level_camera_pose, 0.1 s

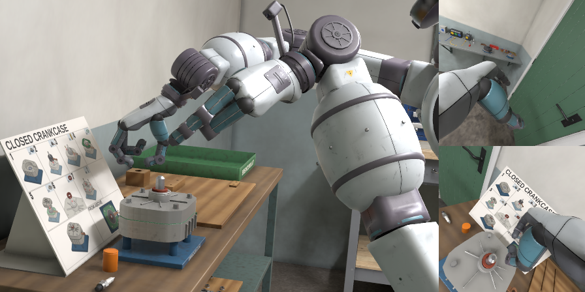R -162 332 1559, 0 100 0, -99 0 -12, 9, tips 24 37 133, 26 80 135, 9 54 93. L -34 150 998, -78 61 14, 14 -4 99, 68, tips 21 2 153, 21 -118 155, 9 -54 93. Base. Camera 1380, 1 17 99, 100 -7 0
R459583640500600500401500488009t500500500i500500500m500500500 L491538500422561514514496599068t500500500i500500500m500500500 B500500500

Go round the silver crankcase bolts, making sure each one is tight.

R460583642500600499404499471010m499500500 Lt500499500
